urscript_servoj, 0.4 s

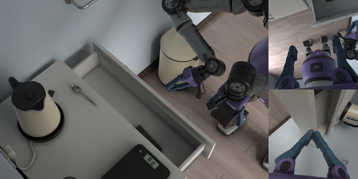R joints 54 58 -84 133 8 -106 17, 439 -333 805, 65 -50 -57, 46 -33 82, 0. L joints 114 -2 -92 65 -68 98 -112, 486 -56 1045, 0 0 -100, 0 -100 0, 100. Torso joints 135. Camera 1092 144 2169, -34 -36 -87, -71 70 -1
servoj([0.9509, 1.0178, -1.4721, 2.3250, 0.1370, -1.8454, 0.2935]) # right
rq_move(255) # right
servoj([1.9828, -0.0293, -1.5979, 1.1405, -1.1787, 1.7042, -1.9493]) # left
rq_move(0) # left
set_torso([0.135])

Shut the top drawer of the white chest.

servoj([0.8610, 0.9705, -1.5243, 2.1835, -0.0028, -1.7897, 0.3874]) # right
